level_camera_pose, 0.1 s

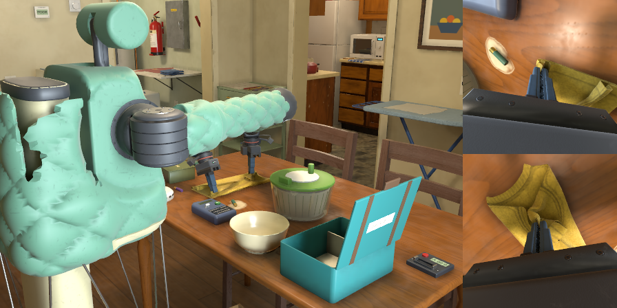R 81 666 2004, 0 100 0, 32 0 -95, 3. L -78 689 1821, 26 91 -32, -57 41 71, 3. Base. Camera 720, 0 28 96, 100 1 0
R520667751500600500532500405003 L481672705526591468443541571003 B500500500

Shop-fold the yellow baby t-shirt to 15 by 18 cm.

R518669754500600500521500402003 L480673706530588464445547569004
